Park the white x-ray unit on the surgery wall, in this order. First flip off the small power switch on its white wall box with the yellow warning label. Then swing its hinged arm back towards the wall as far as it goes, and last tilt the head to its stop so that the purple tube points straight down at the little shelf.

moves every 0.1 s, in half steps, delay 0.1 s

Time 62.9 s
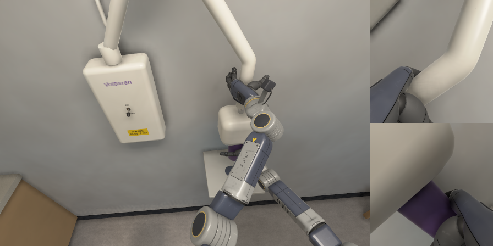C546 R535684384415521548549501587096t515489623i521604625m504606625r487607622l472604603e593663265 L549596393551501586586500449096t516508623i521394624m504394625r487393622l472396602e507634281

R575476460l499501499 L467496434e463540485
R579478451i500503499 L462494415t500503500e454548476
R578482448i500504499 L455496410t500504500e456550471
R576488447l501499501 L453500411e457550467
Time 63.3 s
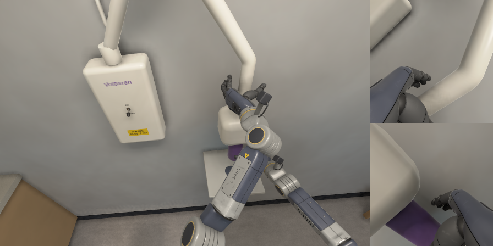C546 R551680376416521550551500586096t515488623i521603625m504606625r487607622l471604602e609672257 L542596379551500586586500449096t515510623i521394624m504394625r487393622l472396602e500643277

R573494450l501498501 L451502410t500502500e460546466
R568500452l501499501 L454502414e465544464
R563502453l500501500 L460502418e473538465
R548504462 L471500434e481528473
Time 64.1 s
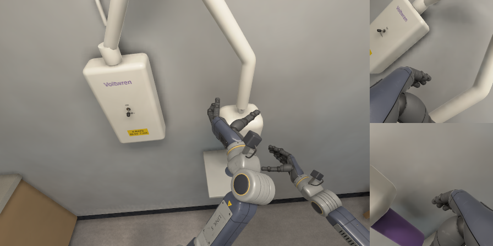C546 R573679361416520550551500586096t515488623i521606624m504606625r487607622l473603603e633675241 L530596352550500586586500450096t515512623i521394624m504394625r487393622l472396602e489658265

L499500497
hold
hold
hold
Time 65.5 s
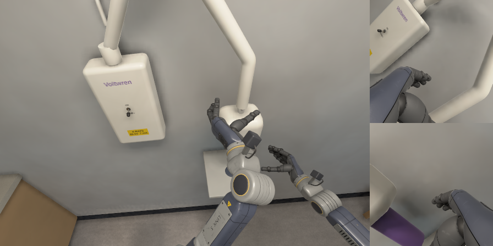C546 R572679361416521550551500586096t515488623i521606624m504606625r487607622l473603603e634675241 L529596352550500586586500450096t515512623i521394624m504394625r487393622l472396602e489658265

hold
hold
hold
hold
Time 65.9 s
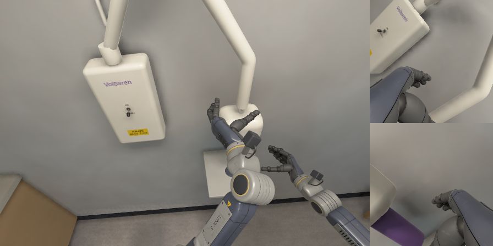C546 R572679361416521550551500586096t515488623i521606624m504606625r487607622l473603603e634675241 L529596352550500586586500450096t515512623i521394624m504394625r487393622l472396602e489658265

hold
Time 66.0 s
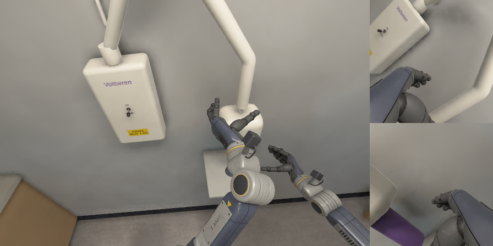C546 R572679361416521550551500586096t515488623i521606624m504606625r487607622l473603603e634675241 L529596352550500586586500450096t515512623i521394624m504394625r487393622l472396602e489658265

hold
hold
hold
hold
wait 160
done
